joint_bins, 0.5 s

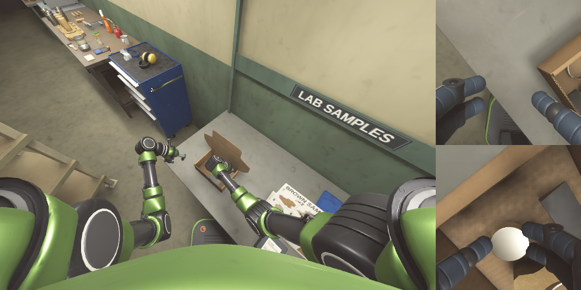R joints -35 8 71 -38 -93 -70, 449 -46 39, 0 -1 -100, -30 95 -1, 29, tips 0 -24 145, 12 21 146, -12 24 146. L joints 17 1 103 48 -103 87, 491 245 186, 15 -8 -99, 7 -99 10, 44, tips 0 31 146, 12 -30 146, -12 -30 147. Torso joints 783. Base. Head 0 58. Camera 102 1 974, 53 0 -85, 0 -100 0

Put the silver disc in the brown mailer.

128 129 121 128 132 132 69 128 114 132 128 140 131 128 139 131 128 128 128 128 128 128 89 128 128 128 128 128 128 128 128 128 128 128 128 128 128 128
